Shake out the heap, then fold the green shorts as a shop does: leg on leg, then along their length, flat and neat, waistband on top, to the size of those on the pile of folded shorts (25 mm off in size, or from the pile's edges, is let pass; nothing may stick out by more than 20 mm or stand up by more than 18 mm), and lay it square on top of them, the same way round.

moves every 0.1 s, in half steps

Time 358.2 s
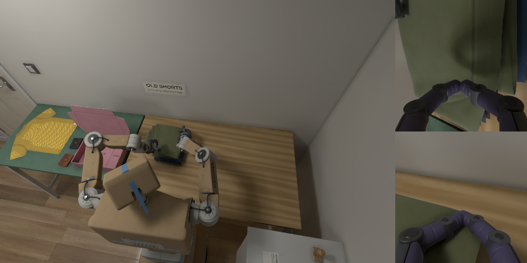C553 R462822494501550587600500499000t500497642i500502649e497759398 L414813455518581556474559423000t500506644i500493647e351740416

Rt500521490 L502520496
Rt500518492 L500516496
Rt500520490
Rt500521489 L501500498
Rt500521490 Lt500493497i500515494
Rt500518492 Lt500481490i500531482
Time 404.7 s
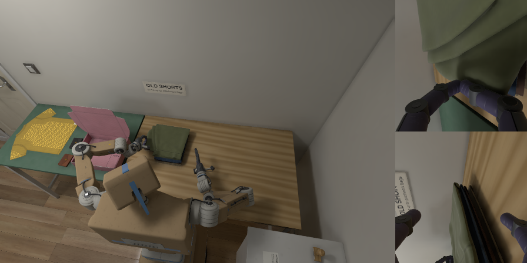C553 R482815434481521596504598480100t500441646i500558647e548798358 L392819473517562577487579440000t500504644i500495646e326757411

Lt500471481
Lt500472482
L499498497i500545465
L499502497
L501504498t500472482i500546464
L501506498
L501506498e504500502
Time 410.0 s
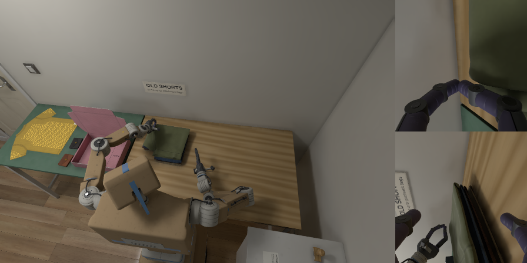C553 R482815434481521596504598480100t500441646i500558647e548797358 L406815506517562577486579440000t500504644i500493648e350756418

L508528512
L504524506
L502520501t500488494i500524488
L500516500t500477487i500539474
L499510497t500472481i500545464
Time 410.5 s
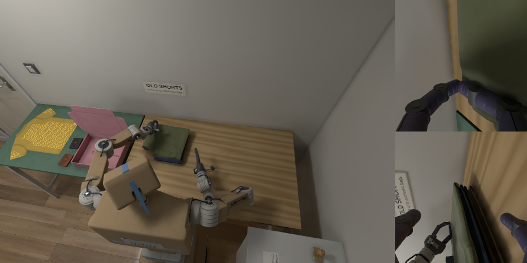C553 R482815434481521596504598480100t500441646i500558647e548797358 L407821508517561577486579440000t500503643i500494647e354761418

Lt500473482
Li500545464
Li500546464
Lt500474484
hold
Li500547463
Lt500474483i500548462
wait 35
L499492497500500500500
L499484497
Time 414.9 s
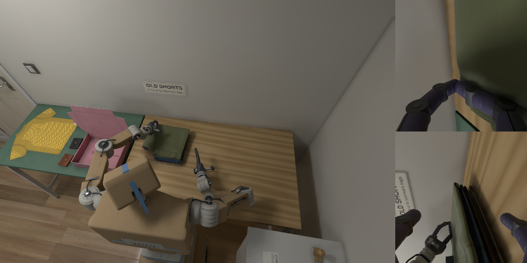C553 R482815434481521596504598480100t500441646i500558647e548797358 L407821508517562577486579440000t500500643i500492649e354761418

L500480496499500502500e506484501
L499480493497502501500
L501476489
L500476487497502501500
L502474481496502500500
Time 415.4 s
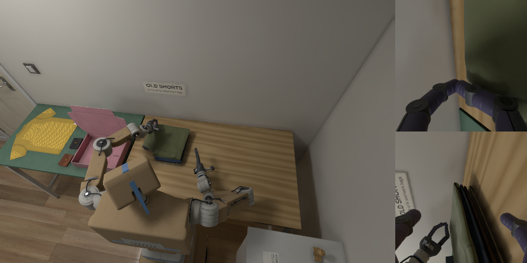C553 R482815434481520596504598480100t500441646i500558647e548797358 L407816506518563576485578439000t500500643i500492649e353757418

L503470475496500500500
L504470467495502502500t500492496i500524487
L506470459495502502500t500495497i500520489
L508472449495502502500t500497498i500515492
L508474440495502502500t500498497i500512493e491476496
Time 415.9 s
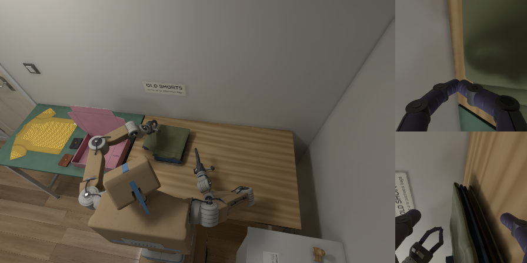C553 R482815434481520596504598480100t500441646i500558647e548797358 L409809496518566573483575436000t500503644i500493648e349752417

L509478432493502501500t500499498i500509495e493476497
L511484424492502503500t500501499i500505497e497482497
L513488418492502503500e502482496
L514494416492502503500
L512502415490502502500i500504498
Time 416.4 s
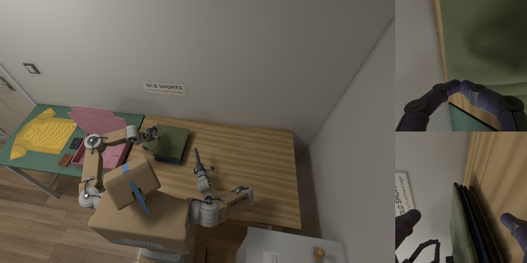C553 R482815434481520596504598480100t500441646i500558647e548798358 L412805476519570569480571432000t500506644i500493647e348746417

L512508420490502502500
L512514426493502501500e518480499
L510518434493502501500e521472498
L509524442492502503500t500499500e525476498
L506526452492502503500t500499500e519500502
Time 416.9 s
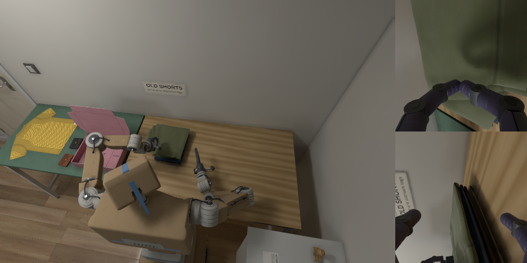C553 R482815434481520596504598480100t500441646i500558647e548797358 L415810458519575564478566429000t500506644i500493647e352742416

L504526462495502502500t500499500e512534508
L504524473496502500500t500500499e502558510
L501524478t500500499e501550507
L500522485497502501500t500499500e502526505
L501520489497502501500t500499500
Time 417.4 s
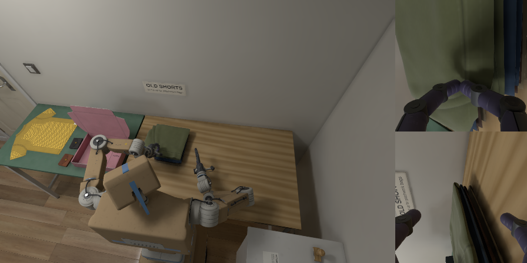C553 R482815434481521596504598480100t500441646i500558647e548798358 L416817451520577560476563426000t500506643i500493647e353751418

L502516492497500501500t500498501i500507498
L498516495497500501500t500487495i500524488e501498503
L497514497t500476487i500538474e499494502
L499506497t500471481i500545464
L499502497
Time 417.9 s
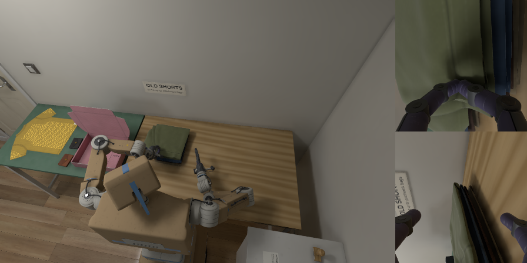C553 R482815434481521596504598480100t500441646i500558647e548798358 L416822450519579559475562425000t500503643i500494647e354751418

Lt500473482
L495498498t500474483e496492498
L492498498i500546463e495484498
L490496498i500547463e494484499
L488498497t500474483
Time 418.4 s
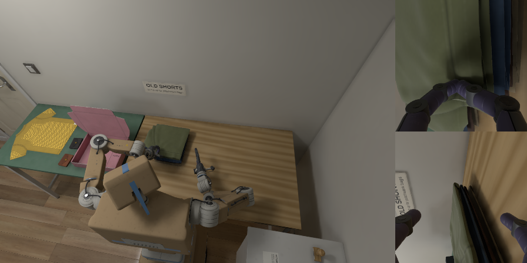C553 R482815434481520596504598480100t500441646i500558647e548797358 L415822450519579559475562425000t500501643i500493648e353749418

L490498498
L492498498
L494498499i500548462
hold
hold
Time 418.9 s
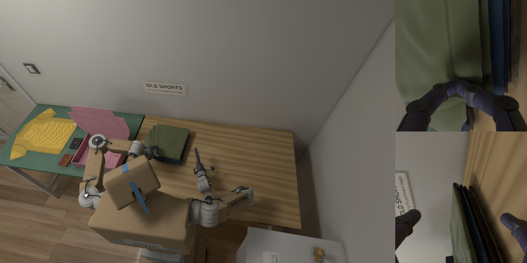C553 R482815434481521596504598480100t500441646i500558647e548797358 L414822450519579559475562425000t500501643i500493648e351749417

hold
hold
L497498497
L495498498
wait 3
L498490499498500499500
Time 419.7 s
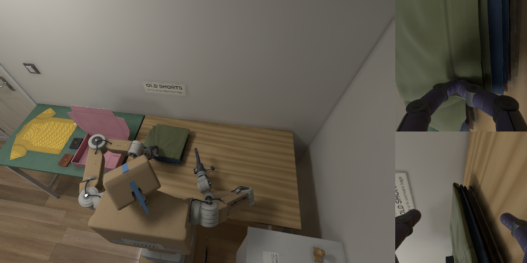C553 R482815434481520596504598480100t500441646i500558647e548797358 L413822450519579559475562425000t500501643i500493648e351749417

L498484499497500497500
L498478499495500496500
L498476499494502495500
L500472500494502495500
L500468500492500494500t500475484i500546464
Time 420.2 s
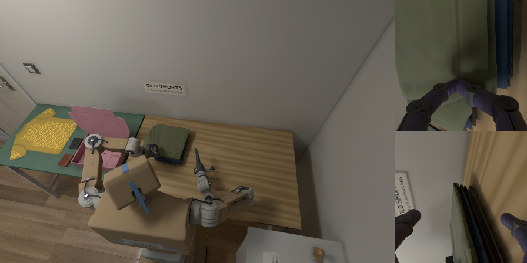C553 R482815434481520596504598480100t500441646i500558647e548797358 L413817450523581555477559423000t500501643i500493648e347746417

L500462500491500491500t500494498i500528485
L500458500491500491500t500536510i500477505
L499452502489500491500t500566504i500438500
L503446503487502490500t500561501i500436500
L503442503485502489500t500539493i500451493
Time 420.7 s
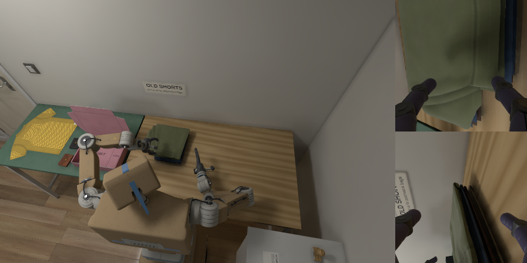C553 R482815434481520596504598480100t500441646i500558647e548797358 L414806451530583546481553417094t500558651i500447653e341741414

L504438502485500489500t500518495
L505434504484500486500t500509497
L506430505484502486500e492474490
L506430505484502486500t500500499e497464488
L509432504484500486500t500499500e502458486
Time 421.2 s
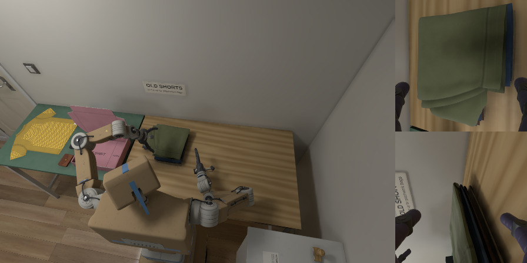C553 R482815434481521596504598480100t500441646i500558647e548797358 L416788452540585534486542410126t500575646i500426646e338733411

L509434504483500488500e508464488
L511434505483502488500e515470491
L511438505486502487500e518476495
L509442504488500488500e520478496
L507448503489500491500
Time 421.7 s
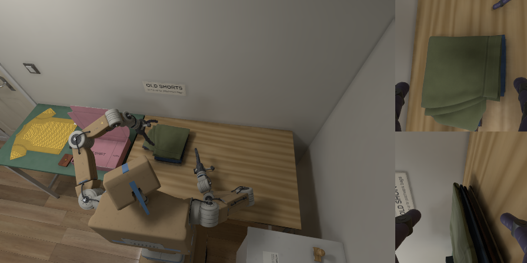C553 R482815434481520596504598480100t500441646i500558647e548797358 L419772454550584521490530405126t500574646i500426646e341725409

L509452504489500491500
L507458503491500491500e523476493
L508464502494502495500e522476490
L504470500495500496500e520482494
L504474500494500495500
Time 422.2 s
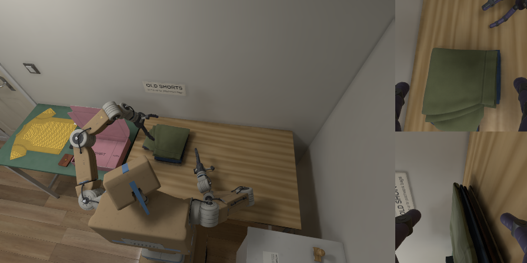C553 R482815434481520596504598480100t500441646i500558647e548798358 L421761455555582514491523403126t500574646i500426646e346719407

L504476502495500496500
L504478502497500497500
hold
hold
hold
hold
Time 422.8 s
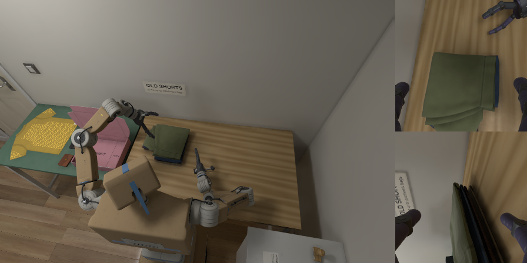C553 R482815434481521596504598480100t500441646i500558647e548798358 L422757456557581512491521403126t500574646i500426646e349717406

hold
L500498496498500499500
hold
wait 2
L496504498502500501500t500495500i500506500
L496510500504500502500
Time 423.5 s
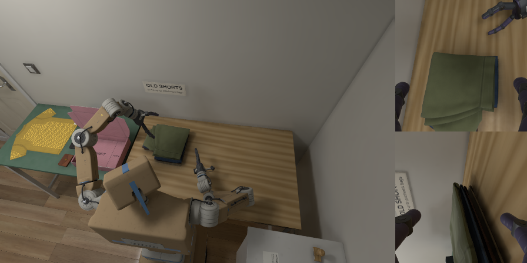C553 R482815434481521596504598480100t500441646i500558647e548798358 L422758456557581512491520402125t500571646i500430647e349718406

L495512502505498502500t500495500i500505500
L494512504505498502500t500496500i500505500
L494512504505498502500i500505500
L494514504505498502500t500497500i500505500
L493518506507498503500t500497500i500505500
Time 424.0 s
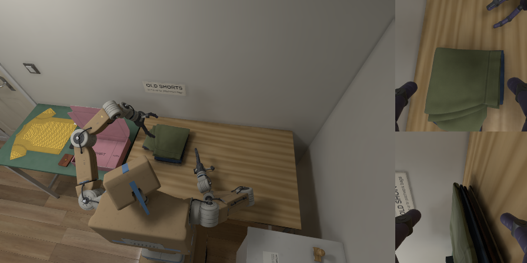C553 R482815434481521596504598480100t500441646i500558647e548798358 L421762457555582516492525403112t500566646i500437647e347720407

L493520506506498505500t500497500i500505500
L491520505506498505500t500497500i500505500
L492522507509498504500t500497500i500505500
L491526509511496505500t500497500i500505500
L490530508510496507500t500497500i500505500
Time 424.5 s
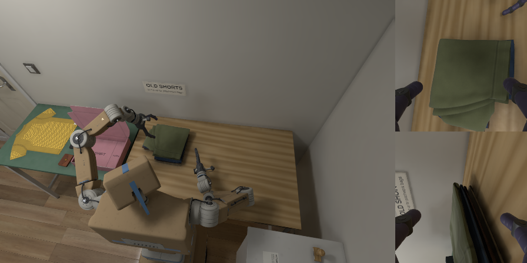C553 R482815434481521596504598480100t500441646i500558647e548798358 L419769460551583524493531405100t500561646i500444647e344723408

L490530508510496507500t500497500i500505500
L491532509513496506500t500496500i500505500
L491536509514496508500t500496500i500505500
L489536510514496508500t500496500i500505500
L490538508514496508500t500496500i500505500
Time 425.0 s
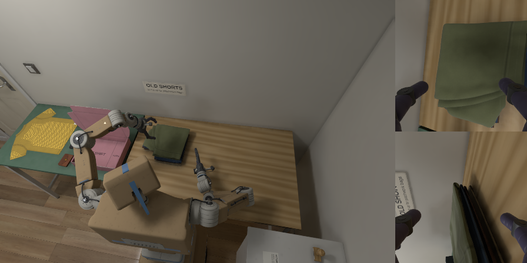C553 R482815434481521596504598480100t500441646i500558647e548798358 L416779464544583535494541409087t500555646i500451646e341728410

L491538509514496508500t500496500i500505500e496512505
L491538509514496508500t500496500i500505500
L491538509516494507500t500496500i500505500
L492538507516494507500t500496500i500505500
L493538506516496509500t500496500i500505500
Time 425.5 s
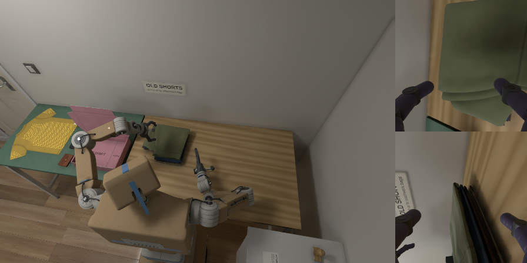C553 R482815434481521596504598480100t500441646i500558647e548797358 L414790467536580548494553415074t500549646i500458646e340732411

L493536506516496509500t500496500i500505500
L494536504516496509500t500496500i500505500
L497534503514496508500t500496500i500505500
L497532503514496508500t500496500i500505500
L495532502514496508500t500495500i500505500
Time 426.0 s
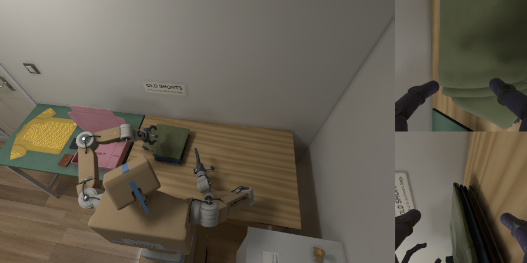C553 R482815434481521596504598480100t500441646i500558647e548797358 L413800469527576559492563423061t500543646i500465647e343736414

L495528502513496506500t500495500i500505500e519508507
L498526499513496506500t500495500i500505500e519510507
L498522499512496508500t500495500i500505500
L498520499510496507500t500495500i500505500
L498518499509496504500t500495500i500505500
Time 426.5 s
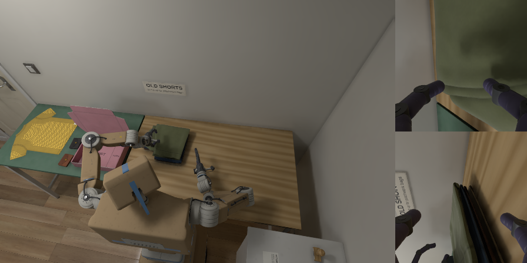C553 R482815434481521596504598480100t500441646i500558647e548797358 L412807471520570568490571430046t500535646i500472647e347739415

L496516498507498503500t500494500i500505500
L497514497506498505500t500494500i500505500
L499512497507498503500t500494500i500505500
L501510498507498503500t500494500i500505500
L499508497505498502500t500494500i500505500
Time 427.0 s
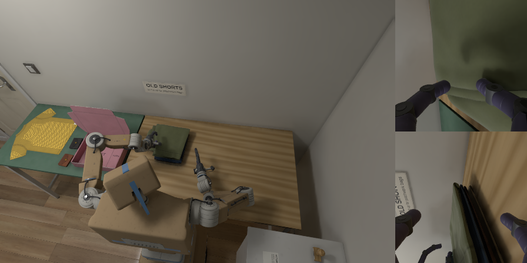C553 R482815434481521596504598480100t500441646i500558647e548797358 L412812471517566573489575435030t500526646i500480647e351742416

L499508497505498502500t500494500i500505500
L499508497t500494500i500505500e506522507
L499506497504498502500t500494500i500505500e505522504
Lt500494500i500505500e503516503
L499498497502500501500t500494500i500505500
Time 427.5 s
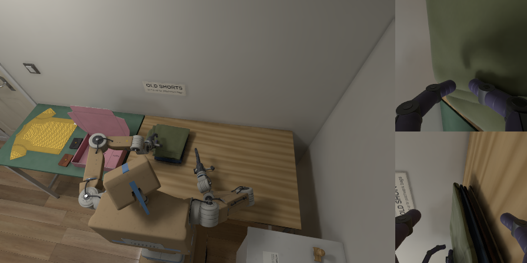C553 R482815434481520596504598480100t500441646i500558647e548797358 L412814471514564575489577437012t500516646i500487647e352746417

Lt500494500i500505500
Lt500494500i500505500
Lt500494500i500505500
Lt500494500i500505500
L498496499t500496498i500506498
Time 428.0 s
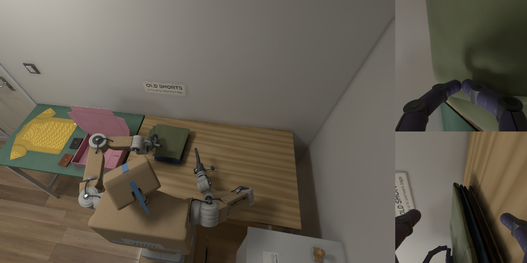C553 R482815434481521596504598480100t500441646i500558647e548797358 L412814471514564575488577437000t500508647i500493647e352746417

L498494499t500486493i500520490
Lt500482490i500526485
Lt500489495i500516492
Lt500497499i500505498
Lt500498499i500504498
L499500497i500504498
L499504497t500498498i500504498
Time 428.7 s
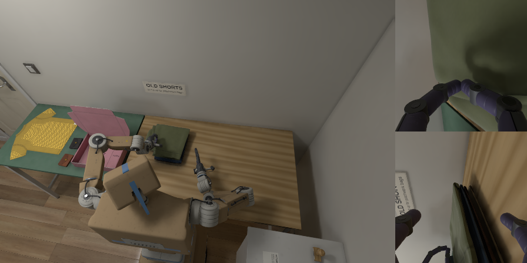C553 R482815434481521596504598480100t500441646i500558647e548797358 L412814471514564575488577437000t500507646i500494647e352746417

L499508497
L499510497
L499508497e497520503
L499508497e495524502
L496510498t500497499e493524501
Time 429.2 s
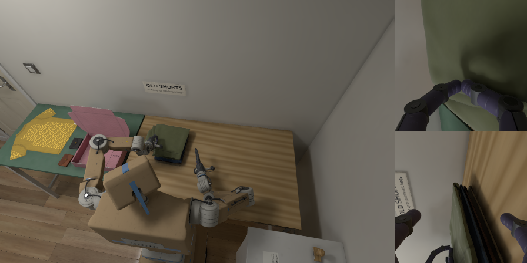C553 R482815434481521596504598480100t500441646i500558647e548797358 L412817471514564575488577437000t500507645i500494646e352750418

L496510498t500486493i500520489
L499508497t500476486i500534477
L501508498t500471481i500540468
L501508498i500540468e497518501
L499508497e494526499
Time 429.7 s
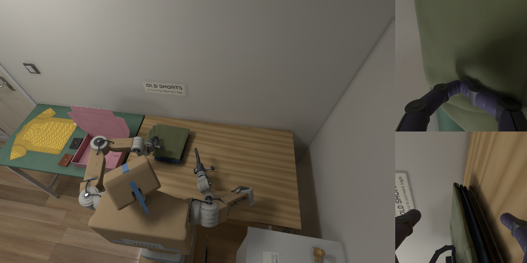C553 R482815434481521596504598480100t500441646i500558647e548797358 L412820471514564575488577437000t500505644i500495646e351754418

L497508497t500472482e494522499
L499510497
L499510497i500541468
L499512497
L499496497
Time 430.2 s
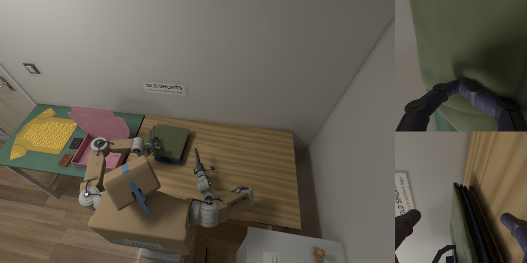C553 R482815434481520596504598480100t500441646i500558647e548797358 L412822471514564576488577437000t500503644i500494646e350757418

hold
hold
hold
hold
hold
L498488499
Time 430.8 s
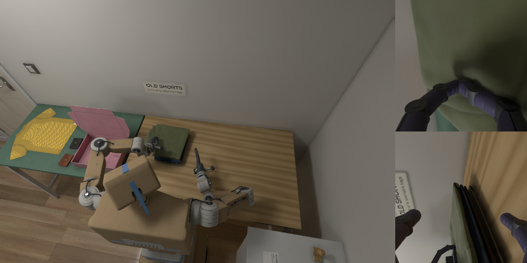C553 R482815434481520596504598480100t500441646i500558647e548797358 L412821471514564575488577437000t500503644i500494646e350757418

L498478499500498500500
L499472502500496500500
L499466506500496500500
L496464514500496500500
L494464522500494500500
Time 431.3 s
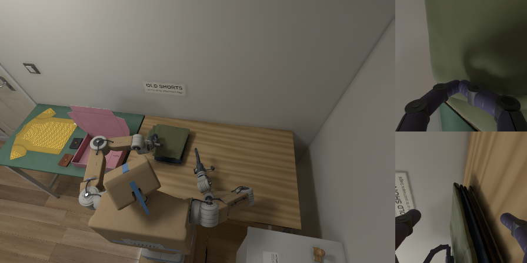C553 R482815434481520596504598480100t500441646i500558647e548797358 L411814473512564576490577437000t500503644i500494646e351753418

L494470532500494500500
L492478541502492501500
L490494542502492501500t500476484i500539471
L491508540500494500500t500482488i500532479e510502502
L491522533500494500500t500488492i500523486
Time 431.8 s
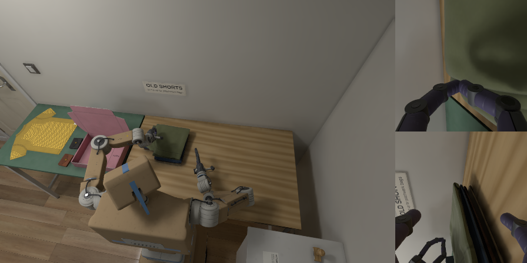C553 R482815434481521596504598480100t500441646i500558647e548798358 L409812484507565576494576436000t500504644i500494646e354751418

L495528526501494498500t500494496i500514493
L494532517501496498500t500501499i500503498
L496528509502496501500t500501499i500501499
L497526503t500499499i500502499
L498522499t500487494i500518490
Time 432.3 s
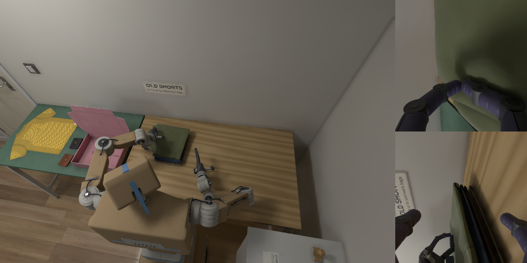C553 R482815434481521596504598480100t500441646i500558647e548798358 L409820489503564577496577436000t500508644i500494646e356756418

Lt500476487i500533477
L499504497t500472482i500540468
hold
Lt500474483
L498500499501498498500i500541468
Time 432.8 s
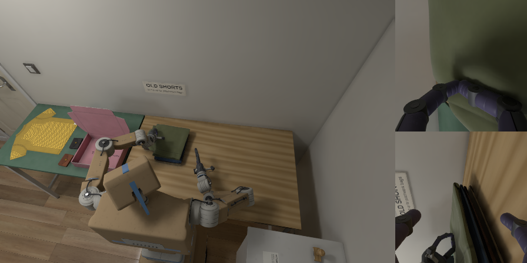C553 R482815434481520596504598480100t500441646i500558647e548798358 L409821488504565576496576436000t500503643i500494646e356757418

hold
hold
Lt500474483i500542468
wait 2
L498492499500502500500
L498484499499502497500
L499478497497502497500
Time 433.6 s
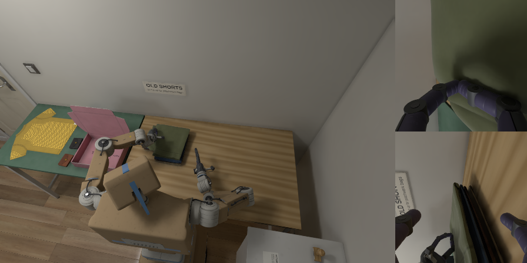C553 R482815434481521596504598480100t500441646i500558647e548798358 L408820489505565575497576435000t500503643i500494646e355756418

L499474497495504496500
L498470495494504495500t500474483
L498466495494504495500t500475484i500541469
L501462494494506495500t500494499i500523489e490474498
L499460493492506494500t500535509i500474507
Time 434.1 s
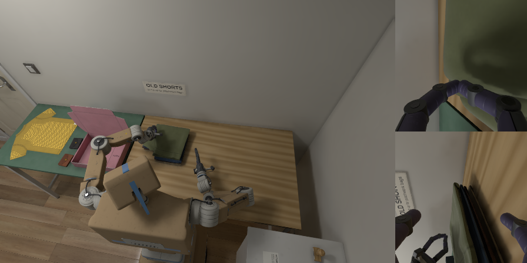C553 R482815434481520596504598480100t500441646i500558647e548797358 L409813488510569572498572431000t500504644i500494646e352752418

L500454491491506491500t500565504i500440503
L501448487489508491500t500561500i500431499
L503442484487508490500t500538494i500452494
L505440480487508490500t500517495
L505438476485510489500
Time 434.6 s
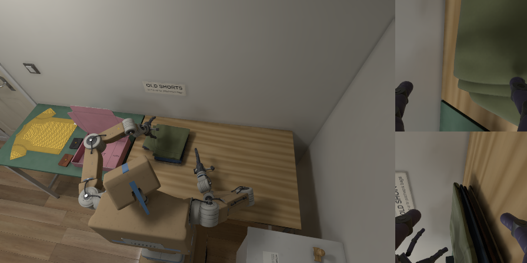C553 R482815434481520596504598480100t500441646i500558647e548797358 L410799484521574563499565424126t500572647i500428648e347744416

L506436472485510489500
L509436467485510489500t500500499e492464490
L510434463483510488500t500499500
L512436459483510488500t500499500
L511438457485510489500
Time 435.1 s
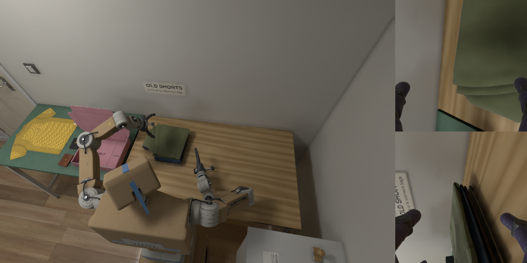C553 R482815434481520596504598480100t500441646i500558647e548798358 L413783475535579550498554416126t500575646i500426647e344736413

L512442455485510489500e495464487
L515444454485510489500e493454481
L515448454487508490500e495460482
L512454455489508491500e495474487
L511458457488508492500e499480488
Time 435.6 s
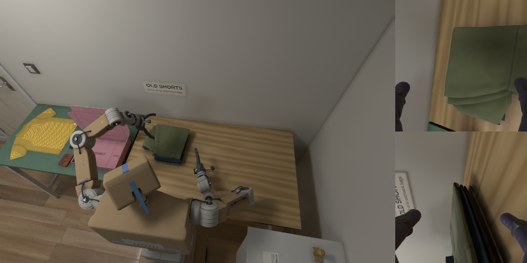C553 R482815434481520596504598480100t500441646i500558647e548797358 L417769463546581537495544410126t500575646i500426647e341726409

L512462459490508493500e499478488
L512468464492506494500e499478488
L509472467492504494500e498482490
L507476470494504495500
L507478475495504496500
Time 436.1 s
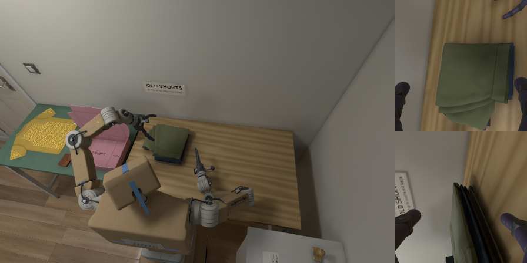C553 R482815434481520596504598480100t500441646i500558647e548797358 L420761454552580529493538408126t500575646i500426647e340721406

L506480477495504496500
L506484478495504496500
L502490486
hold
hold
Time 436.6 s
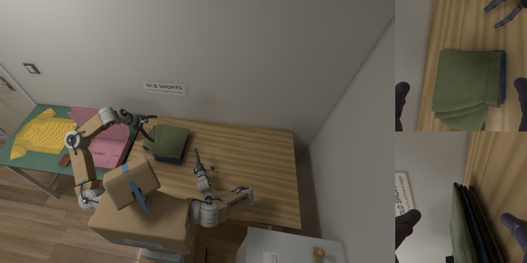C553 R482815434481521596504598480100t500441646i500558647e548797358 L421758450555580525492535407126t500575646i500426647e340720406

hold
R508494497500502500500t500488500i500512500
R517488497498502499500t500484500i500516500
R524484496498504499500
R530482496496506500500
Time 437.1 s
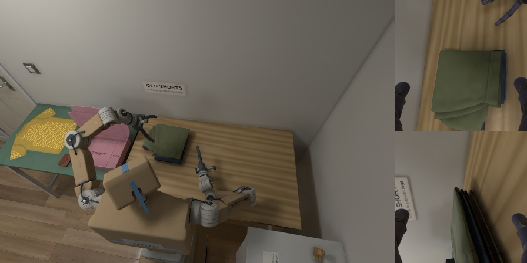C553 R486813434483522596504598478126t500426646i500573647e550795357 L421758450555580525492535407126t500575646i500426647e340720406

R541476497496506500500
R547472497496508500500 L499496497
R556468497494510499500
R561466497492510498500
R563464496492510498500
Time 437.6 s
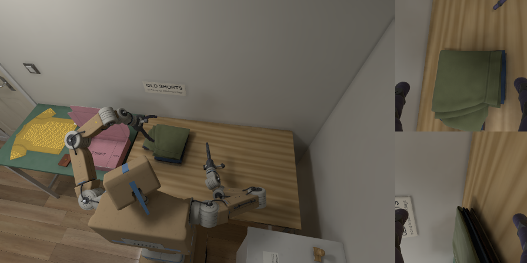C553 R502805434491528596502596472126t500425646i500574647e560783351 L421758450555580525492535407126t500575646i500426647e340720406

R562464495494510499500
R557466495494510499500
R550470496494508499500
R542478495494506499500
R534484493494506499500
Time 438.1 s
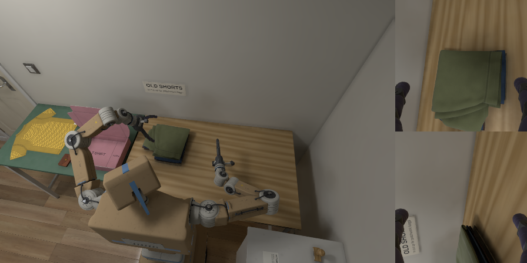C553 R516798433499532595501595468126t500425646i500574647e569764339 L421758450555580525492535407126t500575646i500426647e340720406

R524486496496504500500
R519490498497502501500
R510496498497502501500
R502498496
hold
